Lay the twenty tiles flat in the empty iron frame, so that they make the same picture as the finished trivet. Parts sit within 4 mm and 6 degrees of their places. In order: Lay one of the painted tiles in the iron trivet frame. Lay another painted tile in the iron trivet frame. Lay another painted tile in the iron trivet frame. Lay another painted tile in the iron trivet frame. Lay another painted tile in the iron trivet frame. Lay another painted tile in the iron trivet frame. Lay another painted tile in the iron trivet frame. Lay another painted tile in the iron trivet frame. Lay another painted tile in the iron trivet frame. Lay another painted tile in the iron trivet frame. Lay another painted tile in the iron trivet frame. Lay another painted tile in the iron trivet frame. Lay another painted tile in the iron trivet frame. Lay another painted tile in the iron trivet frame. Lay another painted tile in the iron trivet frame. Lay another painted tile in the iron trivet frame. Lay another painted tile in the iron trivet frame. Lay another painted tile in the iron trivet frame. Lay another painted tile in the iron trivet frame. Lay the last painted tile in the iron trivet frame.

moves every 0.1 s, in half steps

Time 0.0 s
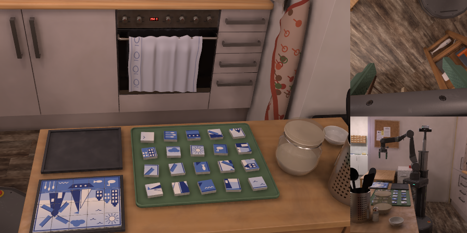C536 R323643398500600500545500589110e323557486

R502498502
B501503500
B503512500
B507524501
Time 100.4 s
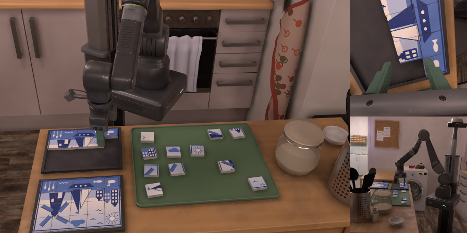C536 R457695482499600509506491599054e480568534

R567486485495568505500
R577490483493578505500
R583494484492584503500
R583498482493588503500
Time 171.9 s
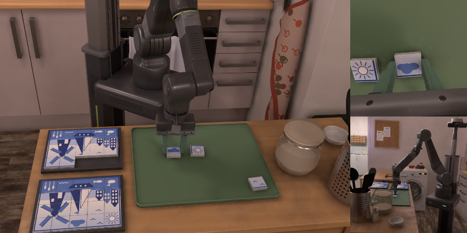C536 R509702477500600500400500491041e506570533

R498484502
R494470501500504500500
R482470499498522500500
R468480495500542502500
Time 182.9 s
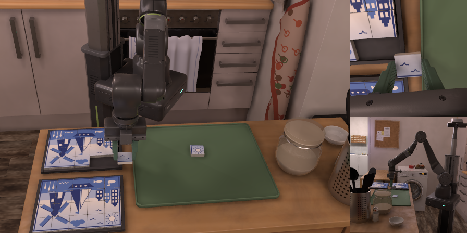C536 R471695461496600499599504515041e488572527

R409506515499502504500
R434510511
R458510508
R481506503
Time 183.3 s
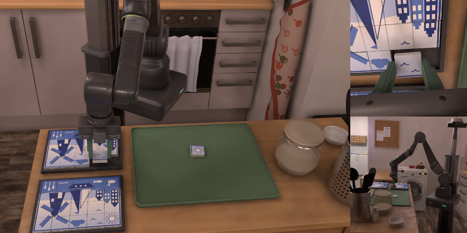C536 R455697463495600499599505514041e481573525

R496500501
hold
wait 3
R502500500
hold
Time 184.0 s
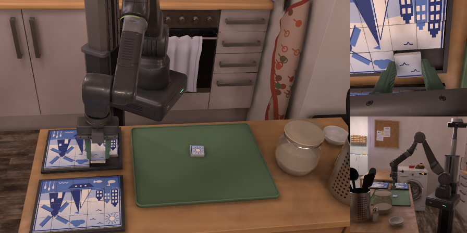C536 R455697463495600499599506514041e481573525

hold
R502498502
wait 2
R500506502499502504500
R498512502499502506500
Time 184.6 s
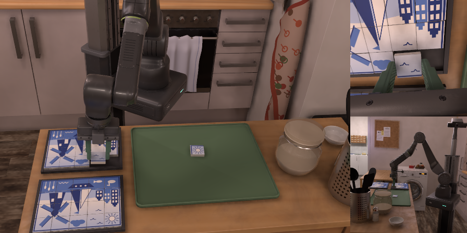C536 R455698463493600499599507514041e481573525

R496512501499500506500
R494510501499500506500
R495508503
R499506504500500502513
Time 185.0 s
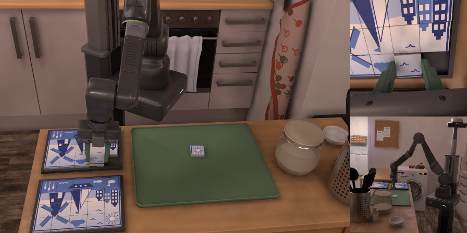C536 R453701463490599499599510513041e481575523

hold
R500500502
hold
hold
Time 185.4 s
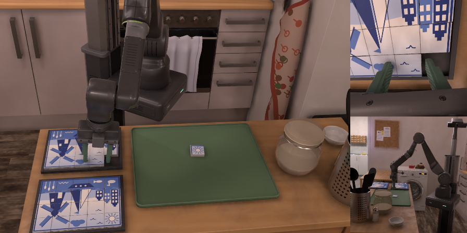C536 R453701463489599499598511514054e481575523

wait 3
R504486503
R508474503500496500500
R521476505502480498500
R537484509504460499500
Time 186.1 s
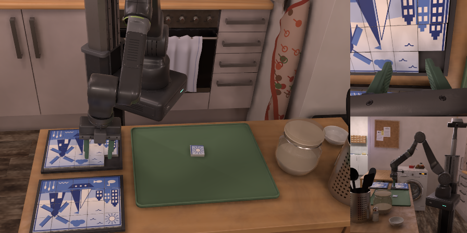C536 R455697463490599499597510520054e482573526

R553488512504440499500
R564488515506426499500
R572490518508416499500
R578492519508408497500
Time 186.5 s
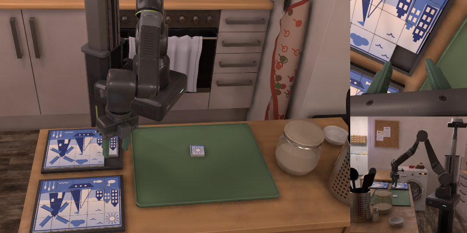C536 R469695466491600498573508568054e489570530

R580494520508406497500
R580494518507406497500
R580496518507406497500
R580496520507406497500
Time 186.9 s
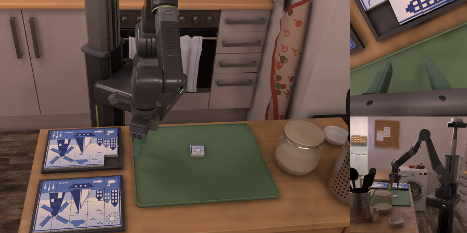C536 R487694470494600499510502600054e496568534

R580498520507404497500
R580498520505404497500
R578500519505406497500
R578502519503406496500
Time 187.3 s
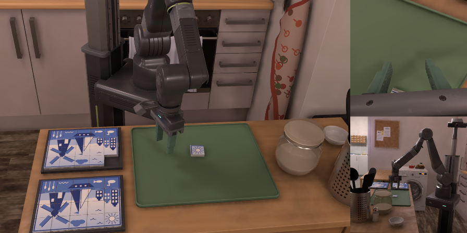C536 R504694474496600500441498581054e503567537

R580504518503406496500
R578504519503408496500
R570504518503416496500
R559506514501430496500
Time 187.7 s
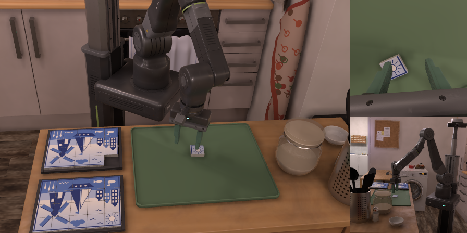C536 R521695478499600500403499524054e510567539

R543508510500448498500
R527508508500466498500
R511504506500484498500
hold
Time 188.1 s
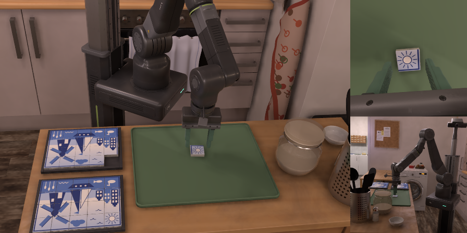C536 R528697479500600500400500496054e513568539

R500500502
R500500502500500500500
R500500502
R500510502
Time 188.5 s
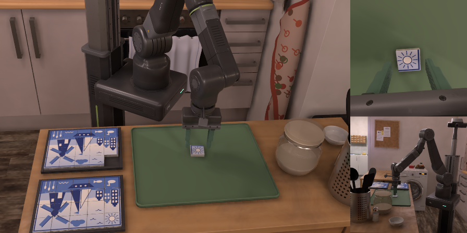C536 R528697479500600500400500496054e514569539

R500522502500502500500
R500522500
R500514502500502500483
R499508504
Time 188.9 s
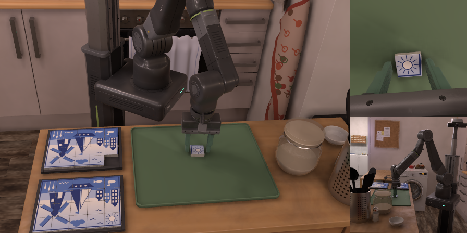C536 R528702479500600501400500497054e515571536

R500502502
hold
hold
hold
R499496504498500500496
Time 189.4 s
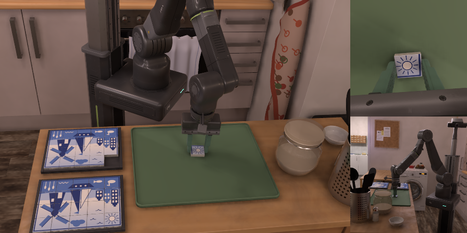C536 R528702479500600500400500497041e515571536

R498482502
R492468501500502500500
R480470499500520500500
R468480495500540500500
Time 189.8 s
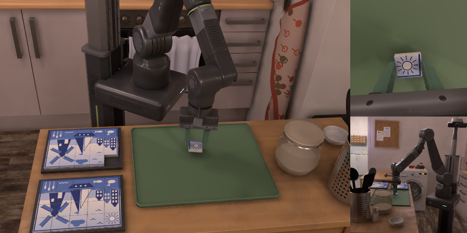C536 R525697479500600500400500508041e513568539

R457486492500560502500
R447488488500574502500
R437490487498584502500
R433492486498590502500
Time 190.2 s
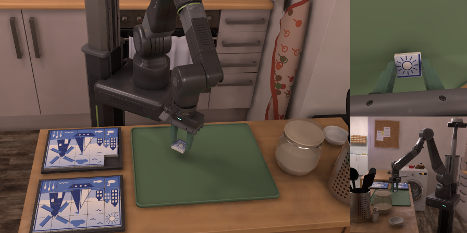C536 R511694475499600500427499569041e505567538

R431494488498594502500
R431494486498594502500
R433496486498594502500
R433496486497594504500
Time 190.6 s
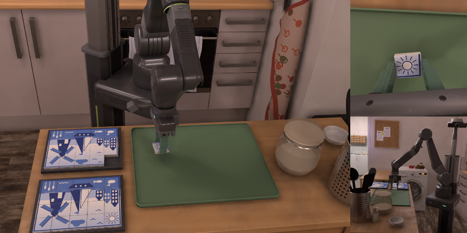C536 R498694472498600499482500598041e501567536

R433498486497594504500
R431500486498594502500
R431500486496596501500
R433502486496596501500
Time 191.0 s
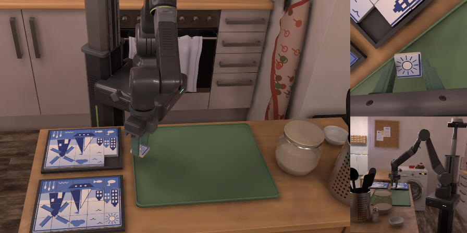C536 R483694468496600499552502585041e494568533

R433504486496594501500
R433504486496592501500
R441506489496582501500
R451506491496570501500
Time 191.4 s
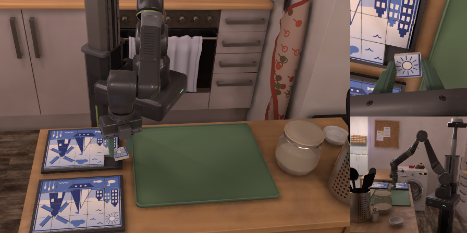C536 R469695465495600499593505535041e488570529

R465508493498552502500
R476510497498534502500
R488506498498516502500
hold
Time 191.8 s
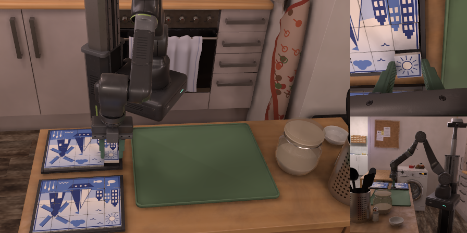C536 R464697464494600499599506514041e485572527

R502500502500500500500
hold
hold
hold
R502504502500500502500
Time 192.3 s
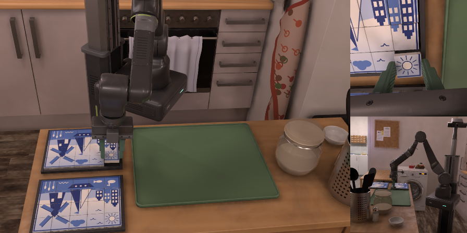C536 R464697464494600499599506514041e485572526

R501510504497500504500
R501512504497500506500
R499510504499500506500
R498508502
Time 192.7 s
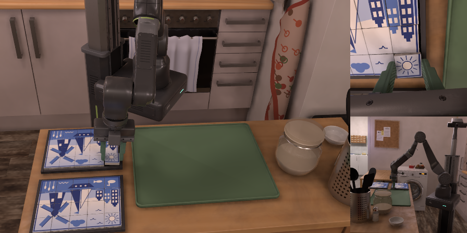C536 R464700464491600498599510514041e486573525

R500506502500500500513
R500502502
hold
hold
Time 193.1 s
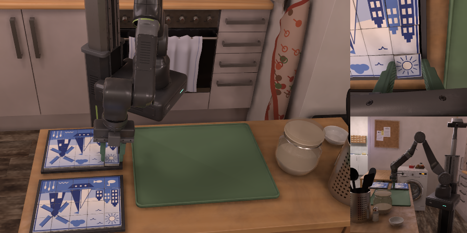C536 R464701464491600498599509514047e486573525

hold
hold
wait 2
R499484506
R499468510500500500540
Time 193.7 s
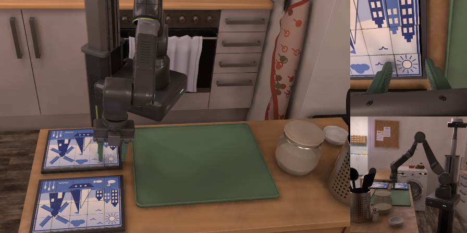C536 R464700465491600498599509514054e486573526

R499450524500500500540
R496436540500500498540
R494424558501500494540
R492416570501500494522
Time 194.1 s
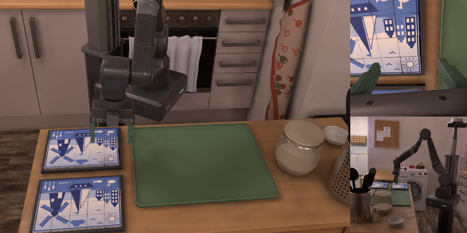C536 R463686473493600498599507514094e485565539

R493412580501500494500
R492412582503500492500
R493424576503500492500
R495442566
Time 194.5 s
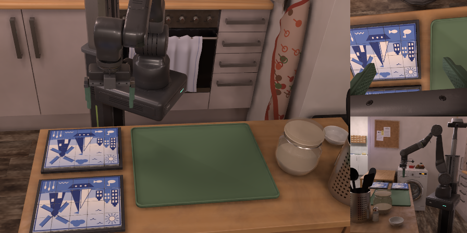C536 R461668490498600499599502514110e485556563

R497466548503500496500
R497486532
R498496514
hold
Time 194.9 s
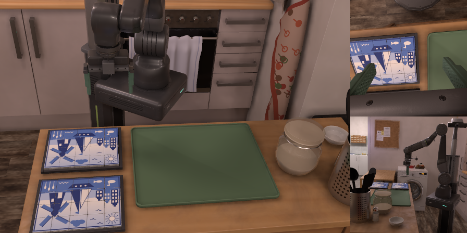C536 R460663497500600500599500514110e485555571

R502500500
hold
hold
hold
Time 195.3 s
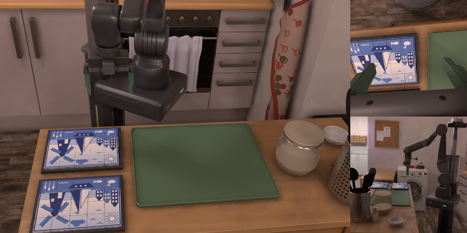C536 R460663497500600500599500514110e485555571

hold
hold
hold
hold
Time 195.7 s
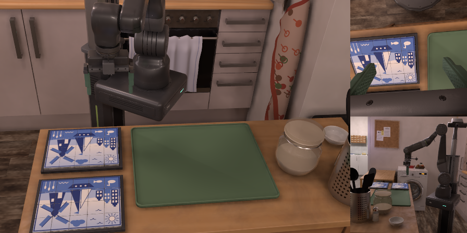C536 R460663497500600500599500514110e485555571

done
